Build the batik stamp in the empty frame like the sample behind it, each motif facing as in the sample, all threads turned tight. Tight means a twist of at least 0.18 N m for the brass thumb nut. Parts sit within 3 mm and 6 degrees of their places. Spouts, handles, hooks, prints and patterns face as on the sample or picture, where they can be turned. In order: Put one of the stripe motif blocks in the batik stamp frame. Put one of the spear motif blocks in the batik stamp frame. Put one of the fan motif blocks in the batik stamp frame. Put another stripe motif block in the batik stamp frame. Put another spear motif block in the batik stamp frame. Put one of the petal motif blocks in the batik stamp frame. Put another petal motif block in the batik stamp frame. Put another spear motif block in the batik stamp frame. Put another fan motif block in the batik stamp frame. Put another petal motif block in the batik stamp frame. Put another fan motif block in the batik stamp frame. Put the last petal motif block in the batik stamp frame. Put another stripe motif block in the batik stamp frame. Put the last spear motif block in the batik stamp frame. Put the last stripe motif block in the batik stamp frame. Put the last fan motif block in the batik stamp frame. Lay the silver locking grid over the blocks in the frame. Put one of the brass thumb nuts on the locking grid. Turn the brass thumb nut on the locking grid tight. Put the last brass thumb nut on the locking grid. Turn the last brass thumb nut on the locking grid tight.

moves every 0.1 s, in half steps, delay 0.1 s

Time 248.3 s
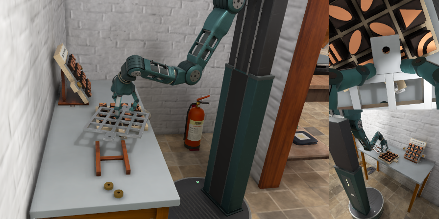C524 R465636549502599513576507435057t500480652i528516652m449530652e532593564

R472498591498482500500t501528483i465474476m539477490
R474498589498482500500t501528483i465474476
R474498587500482502500t501528483i465474476
R476498583500482502500t501528484i465474476
R478498575500484500500t501528484i465474476
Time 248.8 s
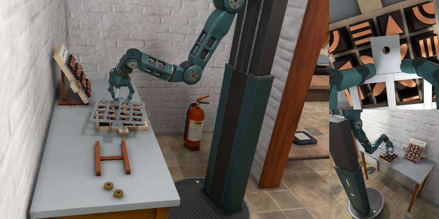C524 R457636572500599514585507448057t500480652i528516652m449529652e534596574

R482500566500486500500t501528484i465474476m538477491
R483502554500488500500t501528484i465474476
R487504546500490500500t501528484i465474476
R489508534500492500500t501528484i465474476
R493512524t501528484i465474476
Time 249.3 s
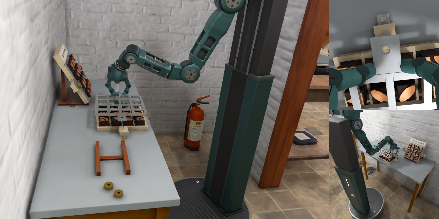C524 R453637588498599515591508459057t500480652i528516652m449529652e534597580

R496512512498498500500t501528484i465473476m538478491
R498508506t501528484i465473476
Rt501528484i465473476
Rt501528484i465473476
Rt501528484i465473476m537478491
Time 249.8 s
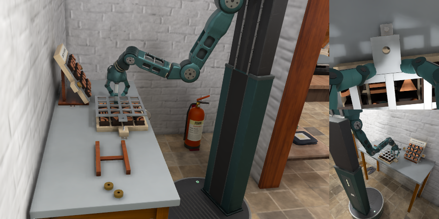C524 R451640592498599515592508461057t500480652i528516652m449529652e533597582

Rt501528484i465473476
R502500498t501528484i465473476
R504500498504498500500t501528484i465473476
R506498496508498500500t501528484i465473476
R508496496510500502500t501528484i465473476
R508496496510500502500t501528484i465473476m537478492
R506496496510500502500t501528484i465473475m536478492
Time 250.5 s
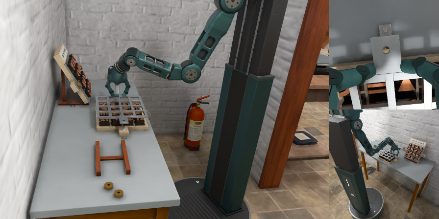C524 R452640591497598520592511462057t500480652i528516652m449529652e535597581

R502494496510500502500t501528484i465473475m536478492
R502496496508500502500t501528484i465473475m536478492
R502496496508500502500t501528484i465472475m536478492
R502498496508500502500t501528484i465472475
R502500494508500502500t501528484i465472475m536478492
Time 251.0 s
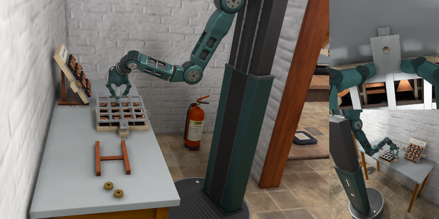C524 R453639591495596529592516464057t500480652i528516652m449530652e536598579

R502500496506500502500t501528484i465472475m536478492
Rt501528484i465472475m536479492
R500500498500500500500t501528484i465472475m535479492
Rt501528484i465472475m535479492
Rt501528484i465472475m535479492
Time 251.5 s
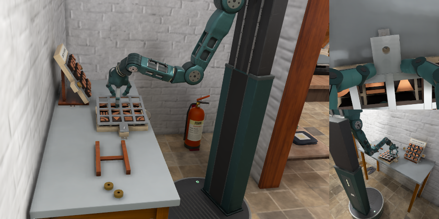C524 R453639590494594534591519464057t500480652i528516652m449529652e537598578

R500500500t501528484i465472475m535479492
Rm508495501
R500500498m487507499
R500500498m485509498
Rm483510496
Rm482511495
Rm481511495
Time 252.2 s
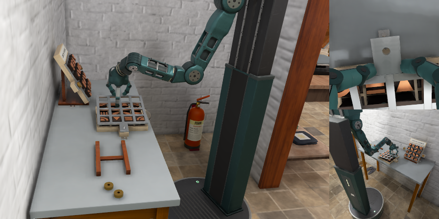C524 R453638590493594534591519464059t500481651i528516652m446531652e537598578

hold
hold
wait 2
R500510498488498496500
R500516500476498493500
R500522502466500491500
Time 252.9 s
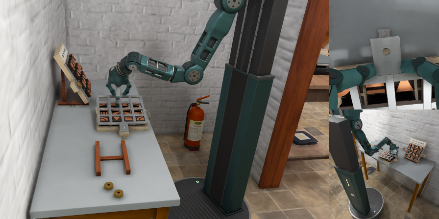C524 R453639591494595529592516464059t500481651i528516652m446531651e537598578

R500524502462500489500m494503501
R500526500462498489500
R500526498462498491500
R502526496464500491500m492504500
R502526496464500491500m490506499
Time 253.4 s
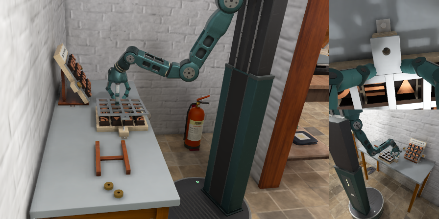C524 R453644593502600499592498462059t500481651i528516652m446531653e533597584

R502526494468500491500m488507498
R502526494470500493500
R502524494476500493500
R502524496482500494500
Rm494503501
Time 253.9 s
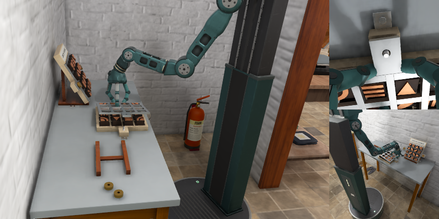C524 R453647593508596473592483464062t500481651i528516652m442534652e529595590

R502512494498500498500m495503501
Rm495503501
Rm492504500
Rt500509495i479488491m490506499
Rt500484500i512507500m486508497
